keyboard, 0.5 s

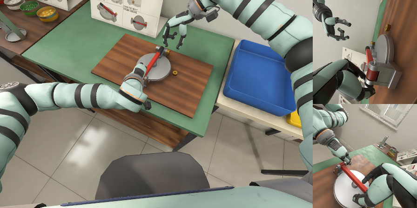R 64 349 412, -7 96 -26, -97 0 26, 18, tips 13 18 105, 13 60 105, 5 37 62. L -78 434 345, -37 77 52, -44 34 -83, 10, tips 13 -24 104, 13 -55 105, 5 -38 52. Base. Head -5 54. Camera 502, 1 90 43, 100 -1 0

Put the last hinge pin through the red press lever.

R> d31 f43 s5 i17 q24 l13 L> r13 w2 k20 e3 l7 z5 thumb 0 4 0 index 0 -3 0 middle 0 1 1
